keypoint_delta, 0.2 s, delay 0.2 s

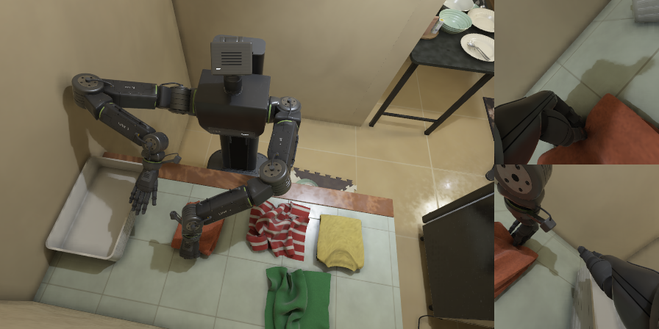R -314 924 353, -6 98 -18, -31 -19 -93, 25, tips 47 87 62, 23 120 82, 4 129 86, -15 121 82, -33 103 72. L -187 1035 187, 4 99 15, 29 -15 95, 0, tips 13 -33 105, 19 -44 106, 3 -43 106, -11 -38 103, -24 -40 91. Base. Camera 1909, 2 89 46, 100 -2 0

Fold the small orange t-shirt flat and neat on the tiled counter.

R500500500501501504499499495t500500500i500500500m500500500r500499501l500500500 L500486501501499504499501495t504465480i497521490m501510494r500500500l500500500 B500500500
